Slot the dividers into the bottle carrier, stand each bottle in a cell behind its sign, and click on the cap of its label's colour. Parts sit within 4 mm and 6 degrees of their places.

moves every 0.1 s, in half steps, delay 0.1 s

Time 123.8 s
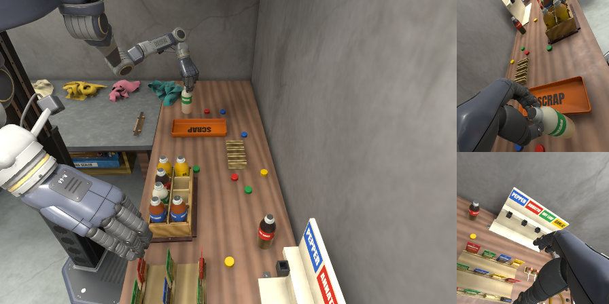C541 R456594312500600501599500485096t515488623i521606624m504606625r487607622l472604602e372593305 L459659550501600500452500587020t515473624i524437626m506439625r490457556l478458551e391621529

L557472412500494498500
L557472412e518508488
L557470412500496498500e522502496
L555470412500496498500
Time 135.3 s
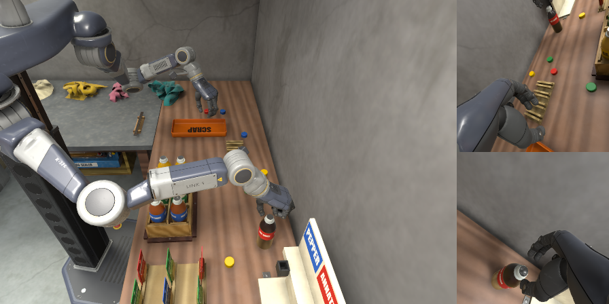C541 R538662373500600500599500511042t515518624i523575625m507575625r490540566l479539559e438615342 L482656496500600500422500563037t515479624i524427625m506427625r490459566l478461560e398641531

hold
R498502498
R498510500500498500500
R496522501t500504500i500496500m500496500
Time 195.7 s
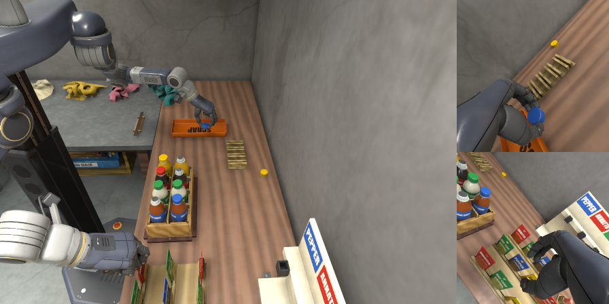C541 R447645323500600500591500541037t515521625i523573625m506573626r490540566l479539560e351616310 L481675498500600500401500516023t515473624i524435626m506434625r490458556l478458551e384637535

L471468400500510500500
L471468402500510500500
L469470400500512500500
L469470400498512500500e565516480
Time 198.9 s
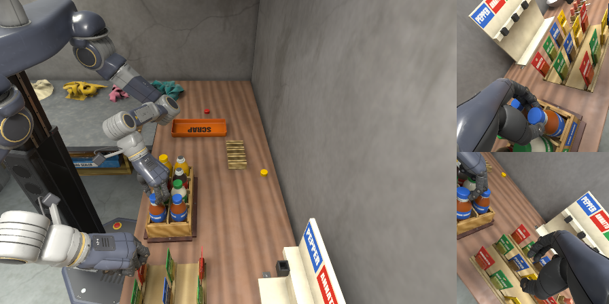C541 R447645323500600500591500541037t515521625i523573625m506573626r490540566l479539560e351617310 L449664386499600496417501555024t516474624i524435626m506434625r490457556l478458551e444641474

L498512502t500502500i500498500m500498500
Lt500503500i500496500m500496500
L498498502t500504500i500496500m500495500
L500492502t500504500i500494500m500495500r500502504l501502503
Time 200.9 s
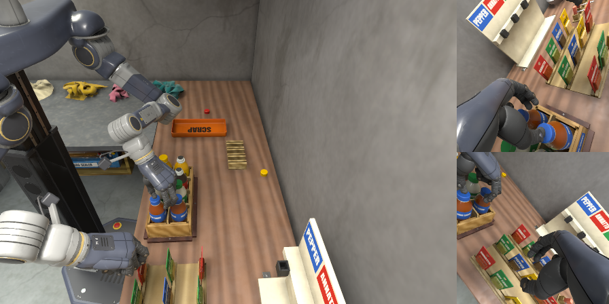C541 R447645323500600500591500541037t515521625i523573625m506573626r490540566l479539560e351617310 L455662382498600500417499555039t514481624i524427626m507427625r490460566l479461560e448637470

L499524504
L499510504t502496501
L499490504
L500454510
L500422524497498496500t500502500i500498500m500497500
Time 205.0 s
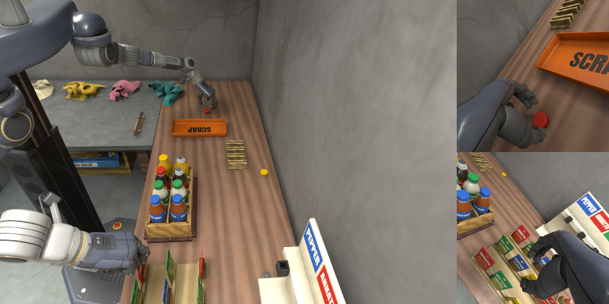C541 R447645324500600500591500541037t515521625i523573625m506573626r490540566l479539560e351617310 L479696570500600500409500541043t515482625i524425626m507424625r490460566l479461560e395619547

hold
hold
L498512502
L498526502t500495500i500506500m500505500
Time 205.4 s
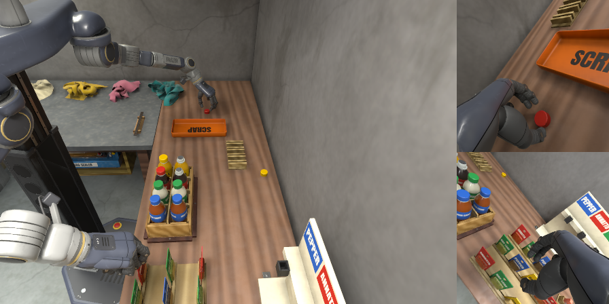C541 R447645324500600500591500541037t515521625i523573625m506573626r490540566l479539560e351617310 L479696571500600500408500540043t515482625i524425626m507424625r490460566l479461560e395619547

L498530500t500494500i500507500
L498524500t500494500i500507500m500505500
L498514498t500495500i500507500m500506500
Lt500495500i500507500m500505500
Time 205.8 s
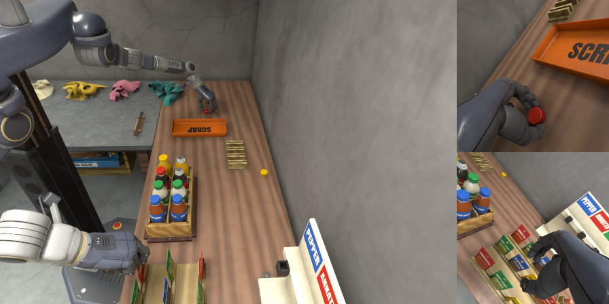C541 R447645324500600500591500541037t515521625i523573625m506573626r490540566l479539560e351617310 L479702571500600500408500540031t515477625i524432626m507430626r490460566l479461560e398622545

Lt500495500i500507500m500506500
Lt500500499i500503499m500506500
Lt500496499i499505498m500501499
Lt501490498i499507498m500502498r500500499l500500499
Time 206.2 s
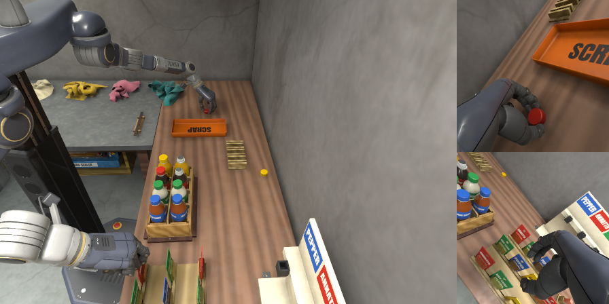C541 R447645323500600500591500541037t515521625i523573625m506573626r490540566l479539560e351617310 L480702571501600500408500540025t515476625i524436626m507436626r490460566l479461560e398622545

Lt502484496i499508498m500504498r500500497l500500497
Lt502482496i499509498m499506498l501500497
L498500500r500500497
L497486496i498510497r500500497l501499498
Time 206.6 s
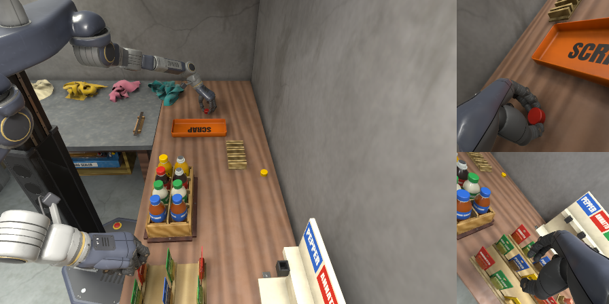C541 R447645324500600500591500541037t515521625i523573625m506573626r490540566l479539560e351617310 L479702571500600500408500540023t514474624i525436626m506435625r490460563l479461557e398622545

L498468488m500506498r500500497l500500498e479480510
L495450464r500500497l500500498e458470514
L491444432r500500497l500500498e441468513
L487448411e441470511
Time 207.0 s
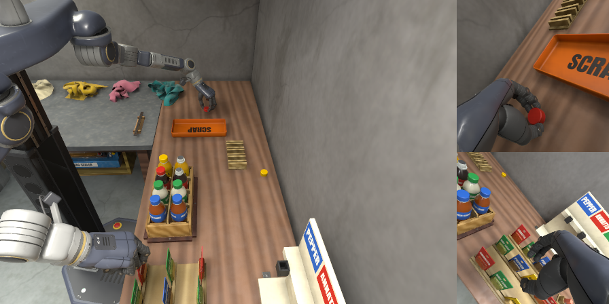C541 R447645324500600500591500541037t515521625i523573625m506573626r490540566l479539560e351616310 L479695565500600500408500540023t514474625i524436626m506435625r490460560l479460554e393619547

L487456399r500499498l500499498e449470508
L488464392e463470507
L488468392e473466507
L488468392r499499499l500499499e485464509
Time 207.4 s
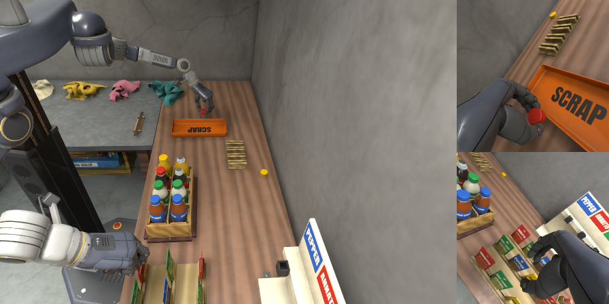C541 R447645324500600500591500541037t515521625i523573625m506573626r490540566l479539560e351617310 L476686543500600501408500540023t514474625i524436626m506435625r491459557l479459552e381612549

L488470392e496460511
L488470392e508462511
L488470392r500499499e514468510
L488470392e521482506
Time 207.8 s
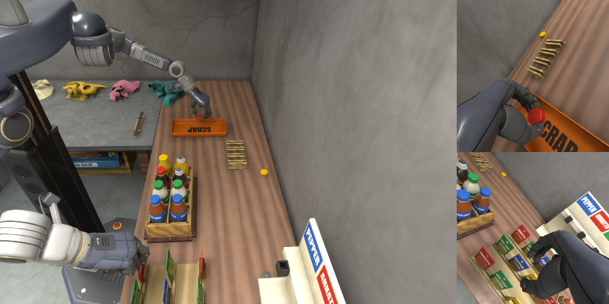C541 R447645324500600500591500541037t515521625i523573625m506573626r490540566l479539560e351617310 L474679520500600501408500540023t514474625i524436626m506435625r490458557l478458551e380603551

L488470392e523500504
L488470392498500500500
L488470394
L489470396
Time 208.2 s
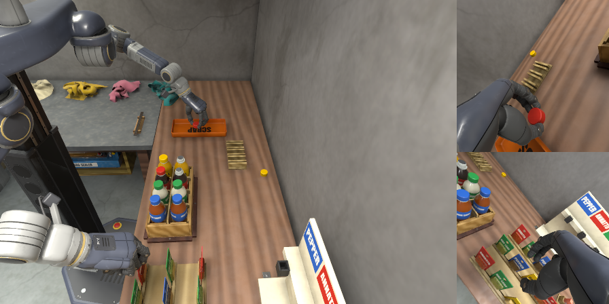C541 R447645323500600500591500541037t515521625i523573625m506573626r490540566l479539560e351617310 L472673496500600500409500541023t514474625i524436626m506435625r490458556l478458551e385603552

L489470396
L488470394
L488470394
L488470394
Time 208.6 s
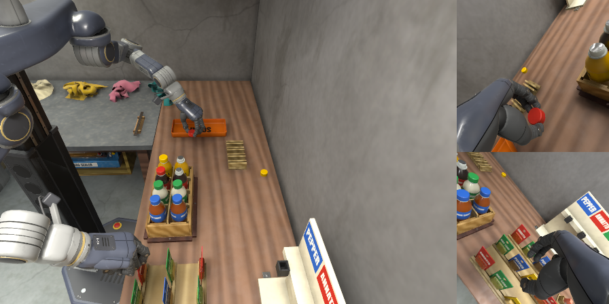C541 R447645323500600500591500541037t515521625i523573625m506573626r490540566l479539560e351616310 L469666472500600500409500540023t514474625i524436626m506435625r490458556l478458551e397615548

L486472395e612542449
L486472395e618536435
L486470395e619530419
L486474393e616524403
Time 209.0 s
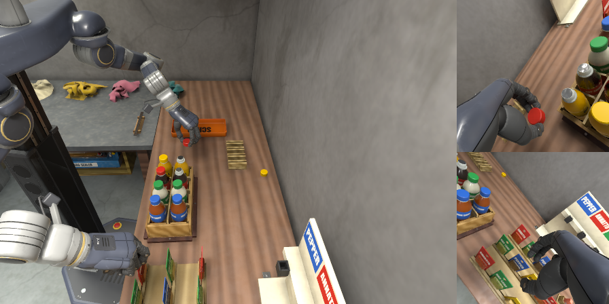C541 R447645323500600500591500541037t515521625i523573625m506573626r490540566l479539560e351617310 L467660449500600500408500540023t514474625i524436626m506435625r490458556l478458551e421625537

L488478392e606514393
L487488397e588508392
L487498407e565506400
L490514435e534508433
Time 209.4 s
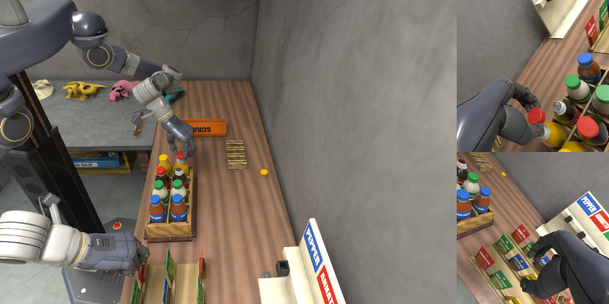C541 R447645323500600500591500541037t515521625i523573625m506573626r490540566l479539560e351616310 L464656426500600500408500540023t514474625i524436626m506435625r490458556l478458551e444629514

L494522467
L496516489
hold
Lt503484496r500499500
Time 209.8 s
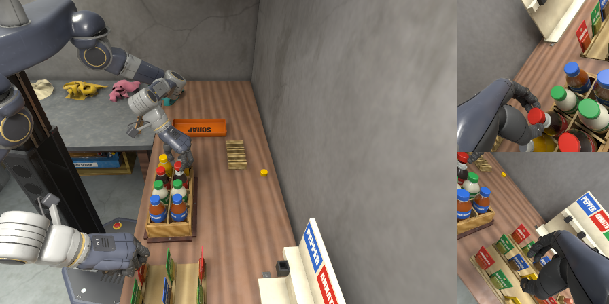C541 R447645323500600500591500541037t515521625i523573625m506573626r490540566l479539560e351617310 L464660418500600500408500540023t514474625i524436626m506435625r490458556l478458551e448630505

L498500502
hold
L499506504498500500500
L499514504496500501500
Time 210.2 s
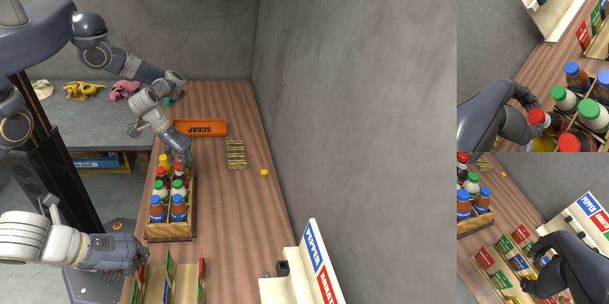C541 R447645323500600500591500541037t515521625i523573625m506573626r490540566l479539560e351617310 L464660418500600500408500540023t515474625i524436626m506435625r490457556l478458551e448630505

L497518505
L497520505498500500500t502488497i498508498m500504499
L498518502t501496499i499503499m500501499
L500516502t500501500i500499500m500499500
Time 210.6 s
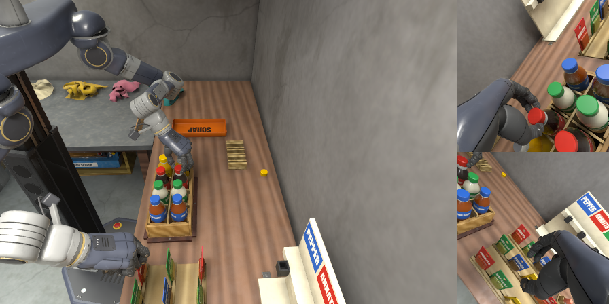C541 R447645323500600500591500541037t515521625i523573625m506573626r490540566l479539560e351617310 L463664419499600498408500540023t515474625i524436626m506435625r490457556l478458551e445632507

Lt500502500i500498500m500498500
Lt500503500i500496500m500496500
L498500502t500503500i500496500m500495500
L498494502t500505499i500492499m500494500r500501502l500501501
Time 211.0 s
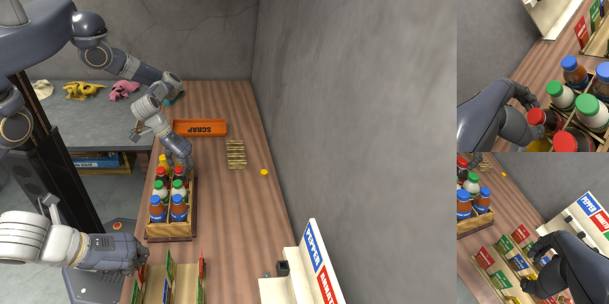C541 R447645323500600500591500541037t515521625i523573625m506573626r490540566l479539560e351617310 L464666419499600498408500540030t515477625i524433626m506432625r490457556l478458551e444633508

L496484503t500502500r500502506l501502505
L496478501i500496500r500501504l500501504
L502476500i500499500l500501502
L508478499r500500502l500500502e517486491
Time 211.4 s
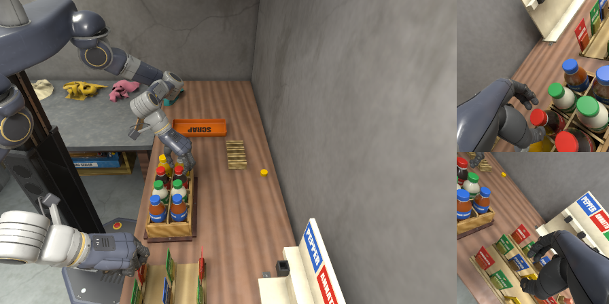C541 R447645323500600500591500541037t515521625i523573625m506573626r490540566l479539560e351617310 L464662419499600498409500540039t515480625i524426626m506427625r490459561l478460555e445633507

L517486493502498500500i500501500e520484488
L524494489r500500502
L523502492502500498500r500500502l500500502
L515508495r500500502
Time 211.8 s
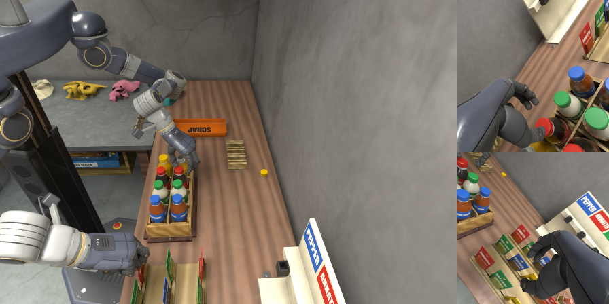C541 R447645323500600500591500541037t515521625i523573625m506573626r490540566l479539560e351616310 L468660417499600499408500540038t515480625i524427625m506427625r490459563l478460557e448630504

L508512499r500500502
L500516500500500500500r500501501l501500501
L498524502t501498500r500501501
L501528504r500501501
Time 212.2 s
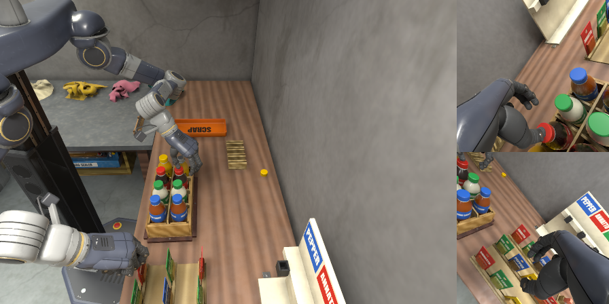C541 R447645323500600500591500541037t515521625i523573625m506573626r490540566l479539560e351616310 L469661416500600499408500540039t514481624i524427625m506427625r490459565l479460559e449630504

L501528504502500500500l500501501
Lt502497500
L500528502
hold
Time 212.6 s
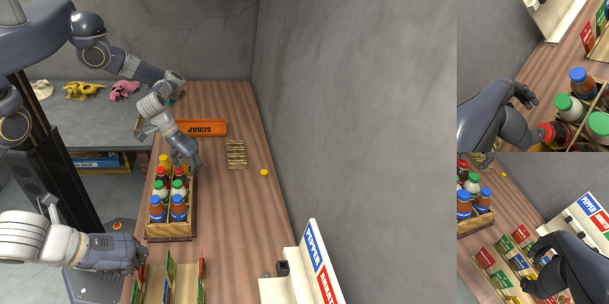C541 R447645323500600500591500541037t515521625i523573625m506573626r490540566l479539560e351617310 L469662416499600500408499540039t514481624i524427625m506427625r490460566l479461560e449630503

L499524504t502496501
L499510504
L505496505t502496501
L527492515499494496500
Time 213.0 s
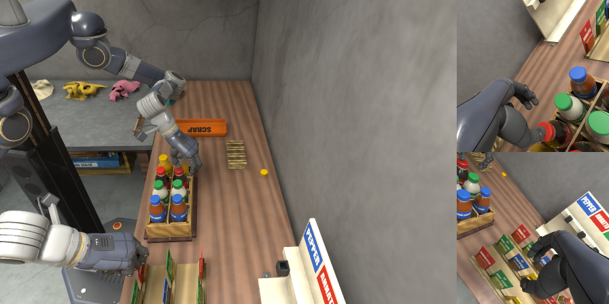C541 R447645323500600500591500541037t515521625i523573625m506573626r490540566l479539560e351617310 L470661416498600501408498540038t515480625i524427625m506427625r490460566l478461560e449630503

L553494531499488496500t501500500i500497500m500497500e498488523
L569510542499486496500t499504500e491490530
L580528546498484498500e485500529
L584540547498482498500e484506521
